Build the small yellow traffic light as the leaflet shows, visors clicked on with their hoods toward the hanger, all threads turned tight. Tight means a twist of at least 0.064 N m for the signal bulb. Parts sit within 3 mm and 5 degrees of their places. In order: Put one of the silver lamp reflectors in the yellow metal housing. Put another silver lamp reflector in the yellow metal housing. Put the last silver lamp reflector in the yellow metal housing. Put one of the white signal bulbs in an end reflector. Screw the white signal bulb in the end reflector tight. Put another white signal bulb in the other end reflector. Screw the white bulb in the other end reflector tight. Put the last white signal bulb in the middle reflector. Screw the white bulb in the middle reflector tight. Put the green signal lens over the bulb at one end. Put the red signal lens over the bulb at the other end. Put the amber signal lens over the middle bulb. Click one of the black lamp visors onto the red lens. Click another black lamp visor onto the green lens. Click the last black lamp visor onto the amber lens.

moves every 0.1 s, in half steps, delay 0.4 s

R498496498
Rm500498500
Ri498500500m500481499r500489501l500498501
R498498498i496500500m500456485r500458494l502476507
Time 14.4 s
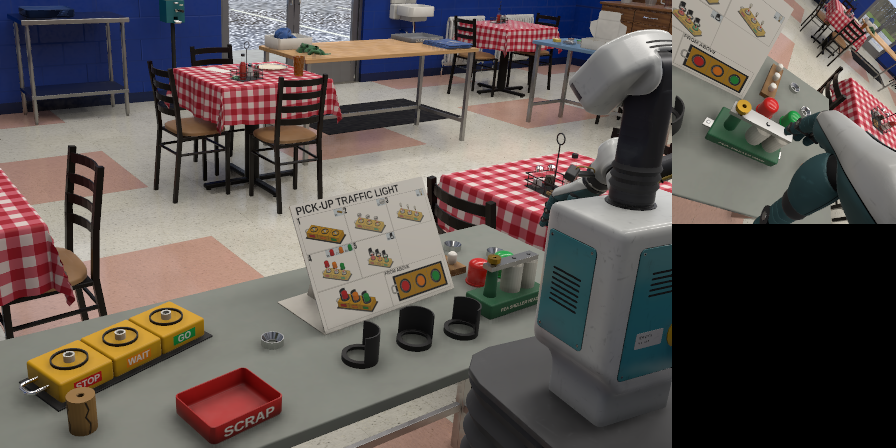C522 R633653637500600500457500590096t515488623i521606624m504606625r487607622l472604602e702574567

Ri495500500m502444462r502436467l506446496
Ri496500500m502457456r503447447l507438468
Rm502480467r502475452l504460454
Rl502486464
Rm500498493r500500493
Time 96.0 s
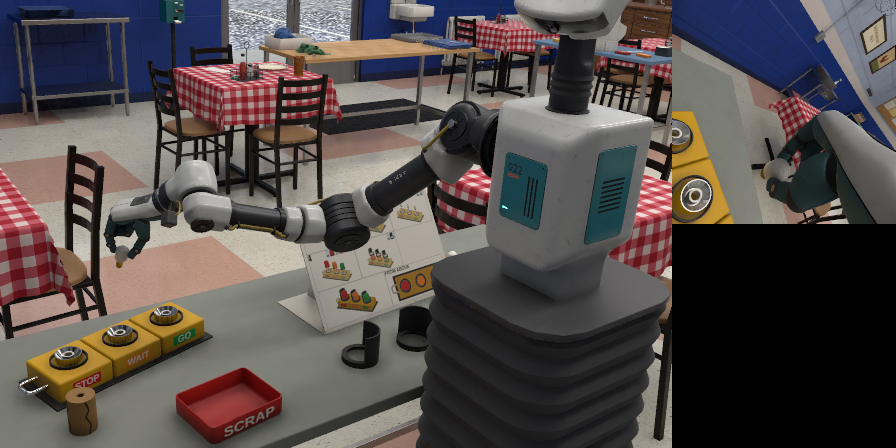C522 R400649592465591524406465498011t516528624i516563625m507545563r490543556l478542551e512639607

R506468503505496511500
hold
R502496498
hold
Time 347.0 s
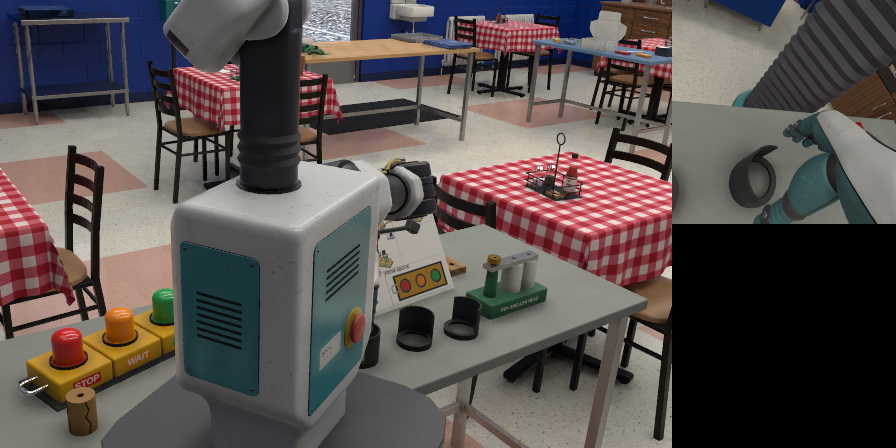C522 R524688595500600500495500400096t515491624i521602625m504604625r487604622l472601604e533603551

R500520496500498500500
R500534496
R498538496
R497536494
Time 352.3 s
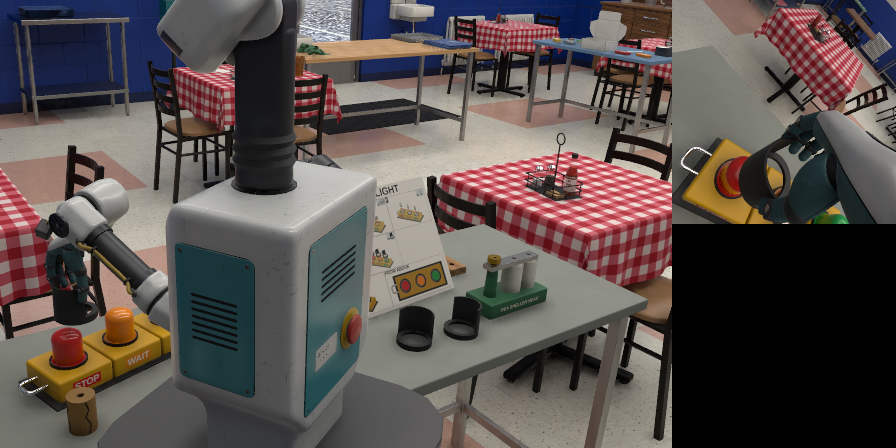C522 R380664563500600499424501565066t516506624i521590625m504583625r488580622l472582609e456650505

Rt501512499i500488500m500501500
Rt500509500i500489500
Rt500507500i499490500m500502500
Rt501506500
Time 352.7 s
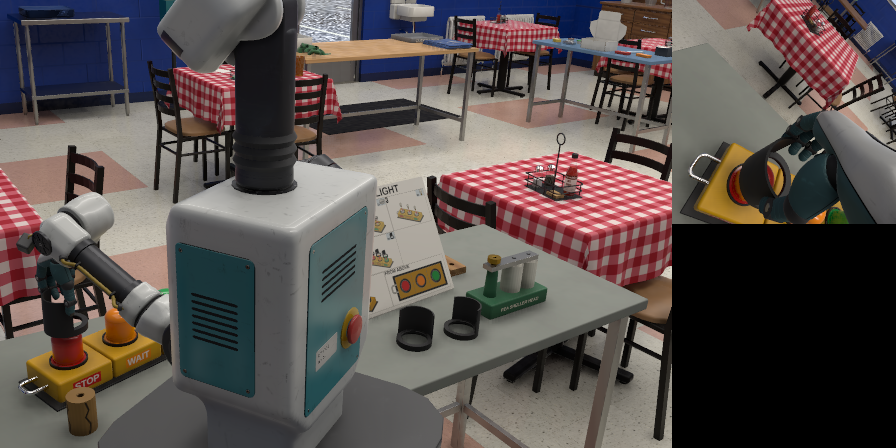C522 R377669561500600500428500569064t516507624i521591625m504582625r488580622l472582609e455650501

Rt501509500i499489500
Rt501514499i499487500m500499500
R502496500t501520499i499485500m500498500
R502498502
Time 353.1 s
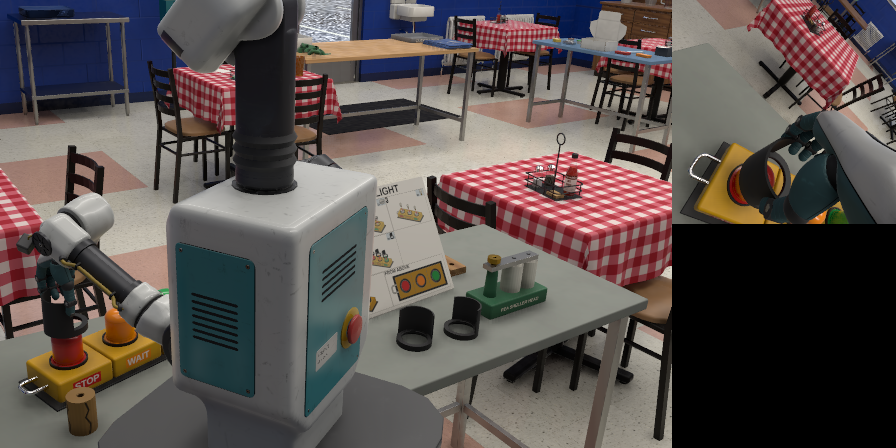C522 R377669561500600500428500569066t515506624i521590625m504583625r488580622l472582609e455650501

Rt501516499i500487500
R502496498t501512500i500488501m500501500
Rt501509500i500489500
Rt501507500i499490500m500502500
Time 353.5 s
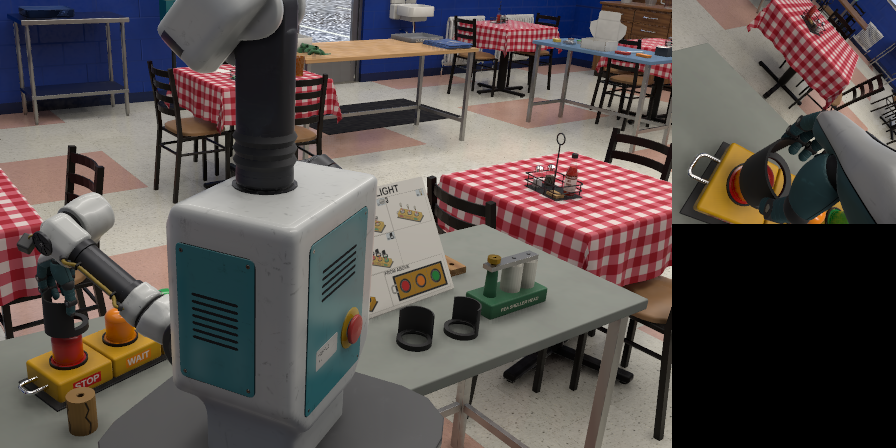C522 R377669561500600500428500569064t515507624i521590625m504582625r488580622l472582609e455650501

Rt502509500i499488500m500501500
R499506494t502515499i499486500m500499500
R497518492500498500500t502520499i499485500m500498500
R497534492t501521499i499484500m500497500
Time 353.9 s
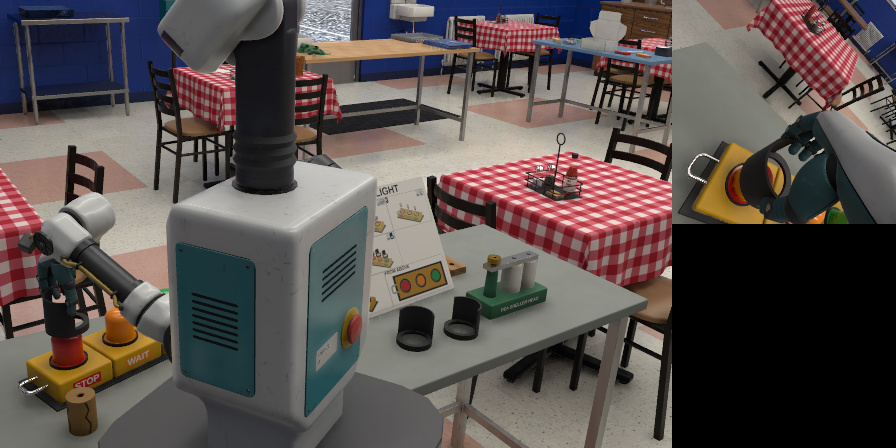C522 R377669561500600500428500569065t515506624i521590625m504583625r488580622l472582609e455650501

R497546494t501518499i499486500m500499500
R500552496t501514499i500487500
R502552498t501510499i500488500m500502500
R502542498t501508500i500489500
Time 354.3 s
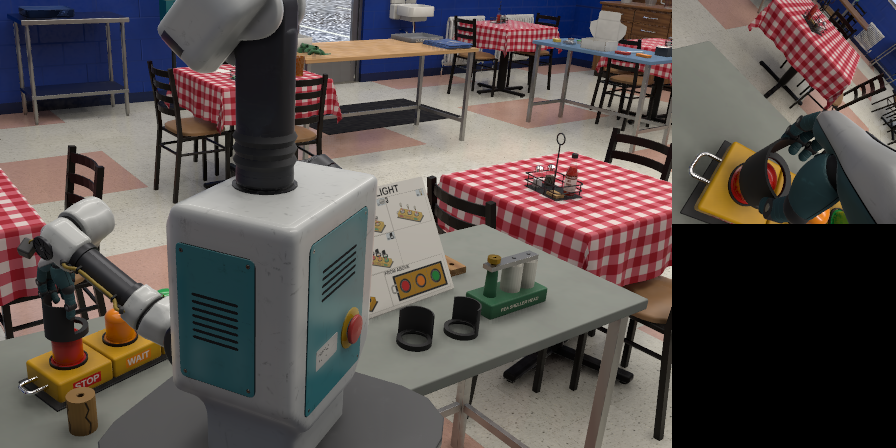C522 R377673561500600500427500568064t516508624i521591625m504582625r488580622l472582609e455651500

R502532498t501507500m500502500
R502518498i499490500
Rt501511500i499489500
Rt501516499i499487500m500499500
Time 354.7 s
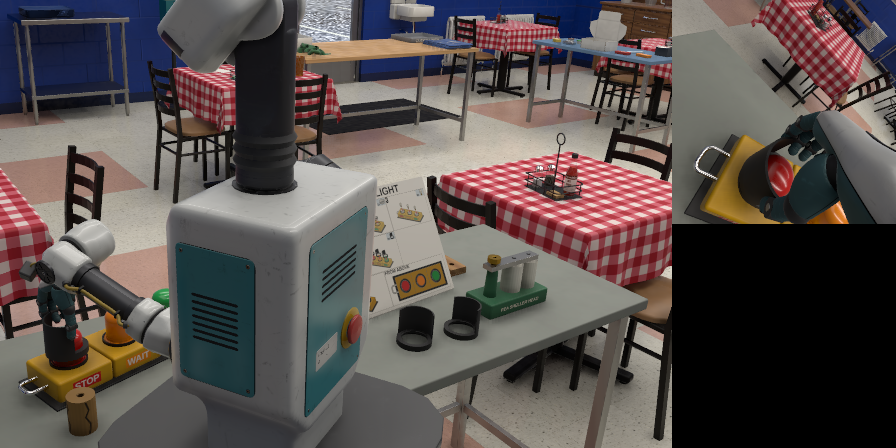C522 R377684560500600499427501568065t515507624i521591625m504582625r488580622l472582609e458653499

Rt501518499i499485500m500498500
hold
Rt501514499i499488500m500499500
Rt500506500i500494500
R502498498t500499500i501500500m500501500
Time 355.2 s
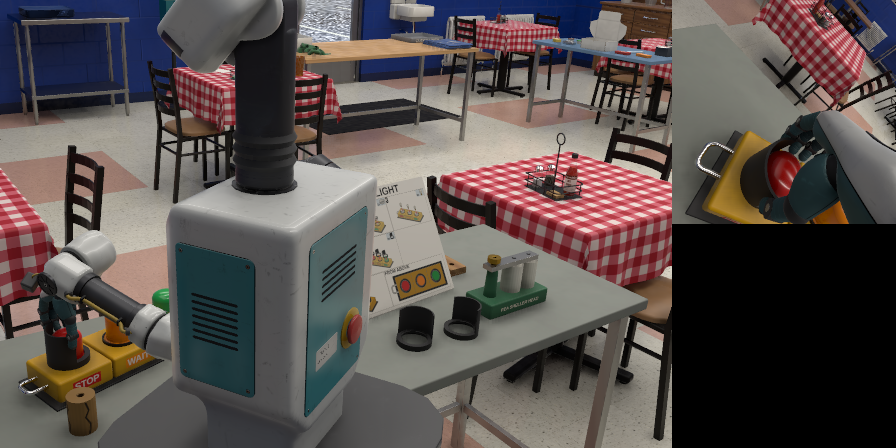C522 R377686560500600500427500568065t515507624i521590625m504583625r488580622l472582609e458653499

Rt500497500i500502500m500503500r500503500l500503500
R500500498500500498500t500496500i500504500m500505500r500505500l500504500
R502502498498500498500t500488500i499510500m500514500r500517500l500512498
R502502496498500498500t500480498i499523495m500524499r500527498l501518494
R502504496496502496500t500475493i499529487m500530493r500534490l499529485
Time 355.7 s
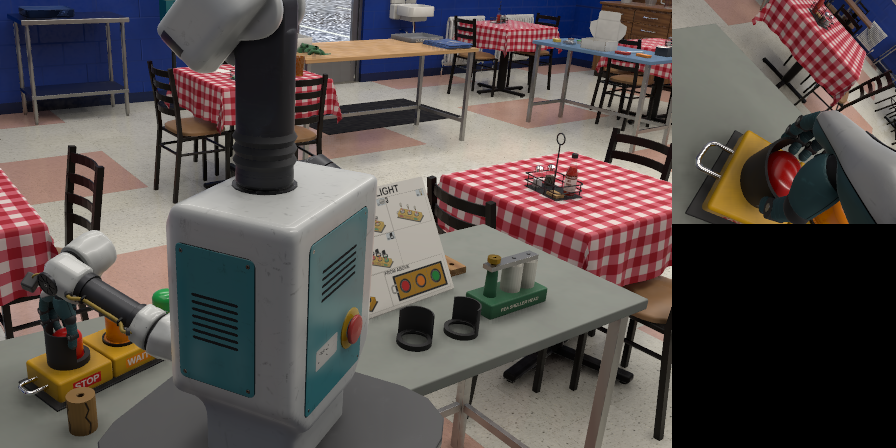C522 R377686560500600500427500568066t516506624i522592625m504583625r488580622l472582609e458653499

R501508494495502492500t500473487i500527483m500530486r500534482l498529479
R502510496493502493500t498477484i500516487
R503512494493502493500t497486488i500508492m500514489
R504512496493502491500
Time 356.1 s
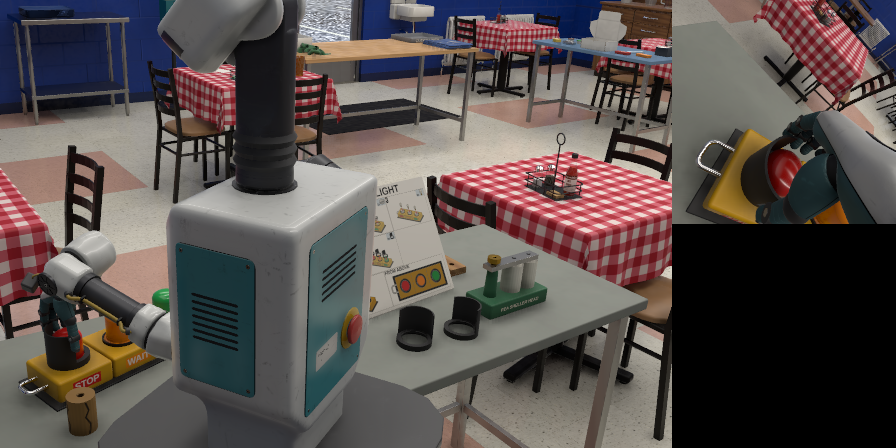C522 R377687560501600499427502568090t515495624i521604624m504596625r487597622l472593607e458653499

R502514496493502491500l499504495
R502514496491502491500t502499499
R504514496491502491500
R504512496493502491500l499504495
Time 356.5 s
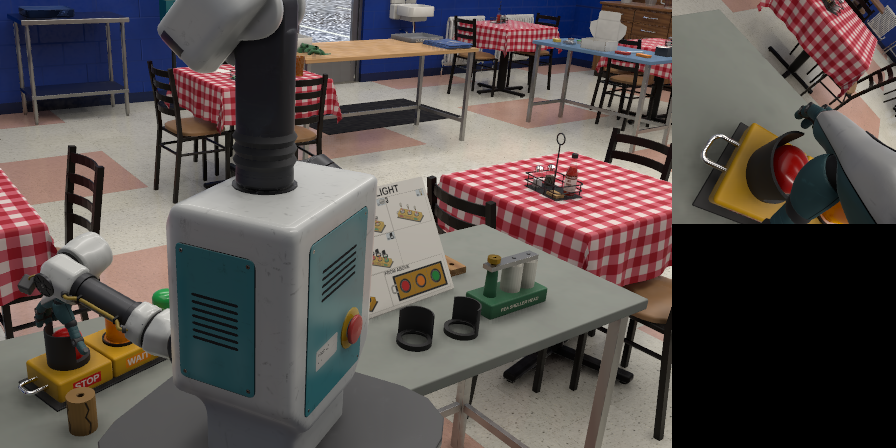C522 R377690560506600494428508569096t514466609i521629608m504626611r487630605l471620590e456652500

R503512494493502493500
R501506494496502496500
hold
Rl499502497
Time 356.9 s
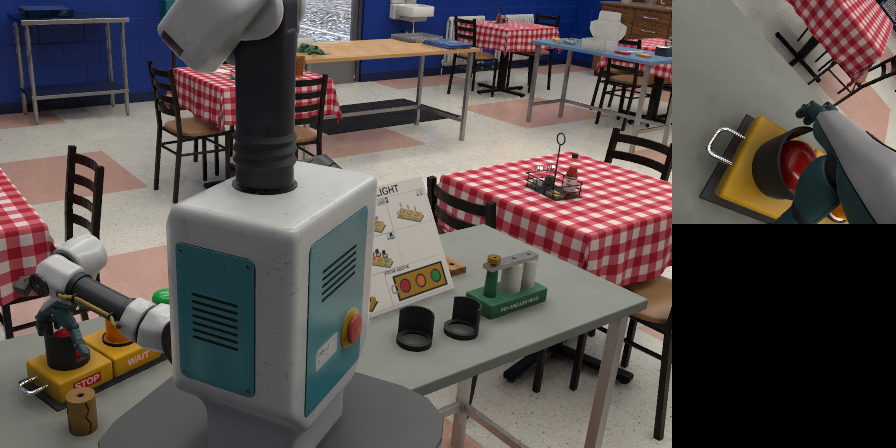C522 R378694559512598488430517569096t514464607i521630607m504630608r487631604l471621588e454649502

hold
hold
R502498498
R502504498
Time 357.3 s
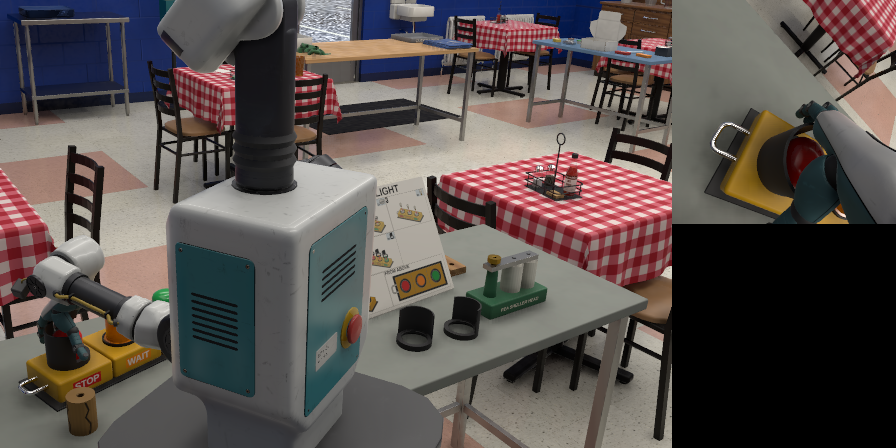C522 R378696558515598484432522570096t515464606i521630607m504630608r487631604l470623586e452648502

R502508498
R500512498
R500512498
R502514498
R502518496
R504524496i500499501
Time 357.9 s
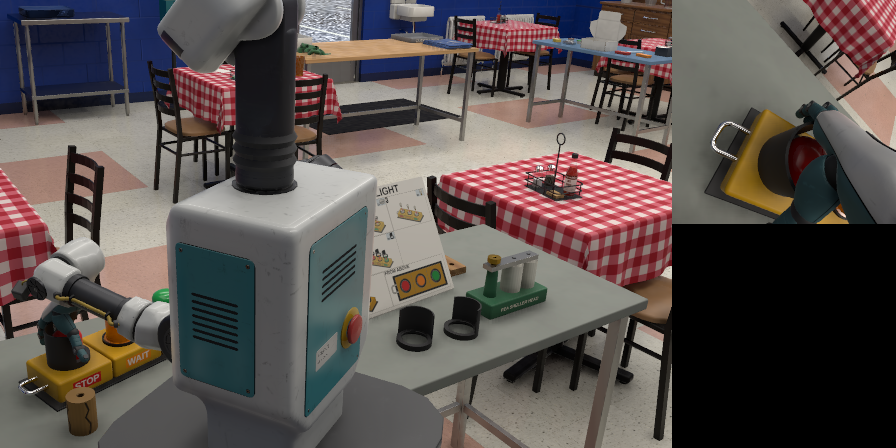C522 R378697558515598484432522570096t515464606i521630607m504630608r487631604l470623586e452648502

R504528496
R504530498
R504534498
R506534495
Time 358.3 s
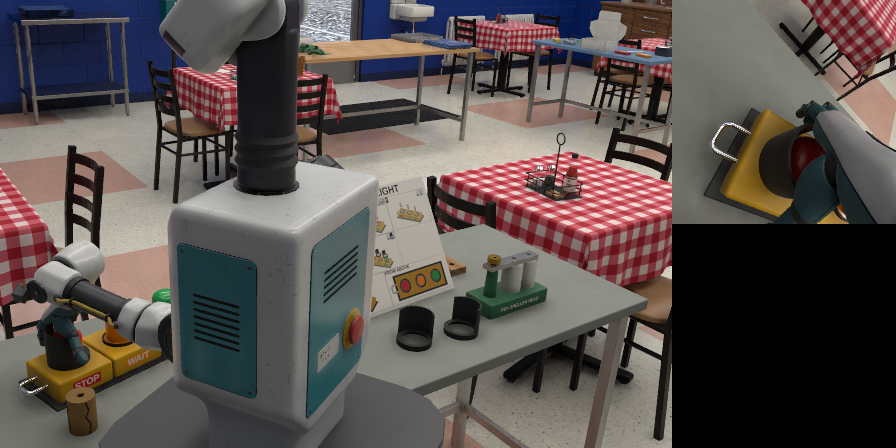C522 R378698559515598485432521570096t515464606i521630606m504630608r487631604l470623586e452648503

R506534495
R506534495
R506534495
Ri501498501
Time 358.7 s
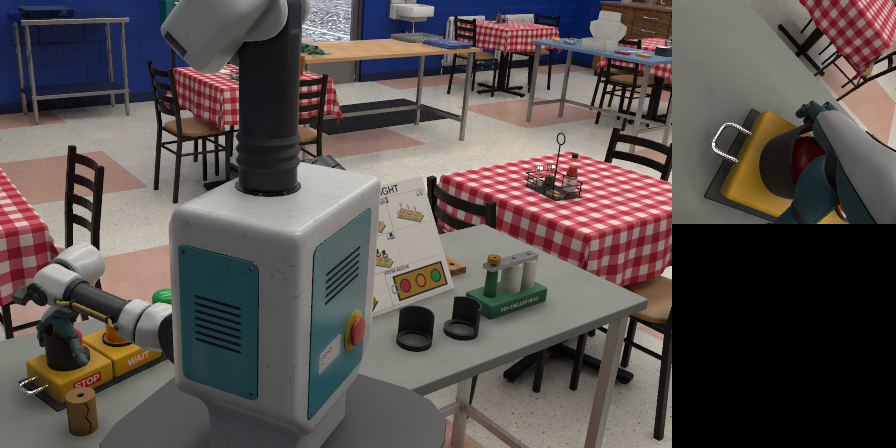C522 R378698559514598486431520570096t515463606i521630607m504630608r487631604l470623586e452648502

Rt501500499
hold
R504520496i500499501
R502500498t500501501
R500482498495498494500
R500466498t499502501
R500452498
R502446496t499500501i500501500
